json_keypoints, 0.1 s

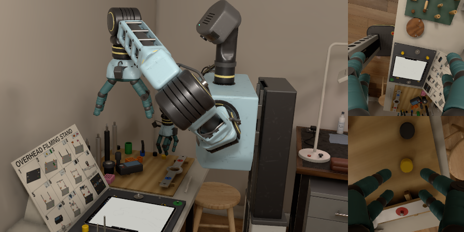R 265 -647 58, 0 0 -100, -52 -86 0, 40, tips 18 -28 131, 19 28 131, -19 28 131, -19 -28 131. L 312 234 513, 0 0 -100, 100 0 0, 112, tips 19 66 131, 19 -66 131, -19 -66 131, -19 66 131. Base. Camera 124 1261 820, 6 -95 -29, -100 -7 4
{"right": {"points": [264.9, -647.2, 178.1, 280.5, -621.6, 58.1, 249.6, -673.0, 58.1], "thumb": [18.1, -28.2, 130.9], "index": [18.6, 28.0, 131.1], "middle": [-18.6, 27.8, 130.7], "ring": [-18.6, -27.7, 130.9]}, "left": {"points": [312.2, 233.9, 632.6, 377.8, 233.7, 512.5, 246.1, 233.7, 512.8], "thumb": [18.6, 66.1, 131.0], "index": [18.6, -66.1, 131.0], "middle": [-18.6, -66.1, 131.0], "ring": [-18.6, 66.1, 131.0]}, "base": [0.0, 0.0, 0.000]}

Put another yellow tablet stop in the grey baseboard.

{"right": {"points": [264.6, -648.0, 167.6, 280.3, -622.4, 47.6, 249.1, -673.7, 47.6], "index": [18.6, 28.4, 130.9], "middle": [-18.6, 27.5, 130.8], "ring": [-18.6, -27.3, 130.9]}, "left": {"points": [312.1, 234.2, 632.7, 377.7, 233.9, 512.5, 246.0, 233.9, 512.8]}, "base": [-0.1, -0.2, 0.000]}
